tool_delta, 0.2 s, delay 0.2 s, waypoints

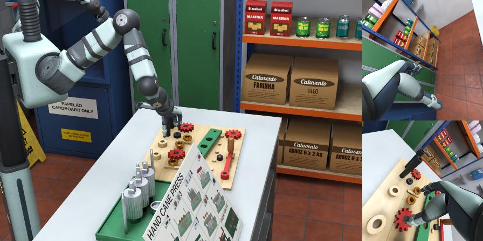R -59 906 1646, 0 100 1, 53 -1 85, 70, tips 12 -2 105, 20 80 105, 6 80 105, -8 34 56. L -313 767 2250, 0 100 0, -87 0 -50, 81, tips 13 10 103, 18 -89 104, 3 -89 105, -11 -90 102. Base. Camera 1013, -1 47 88, 100 3 0

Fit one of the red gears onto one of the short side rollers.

R528595522500500455500t500500500i500499500m500500500r500500500 L500500500500500500500 B500500500
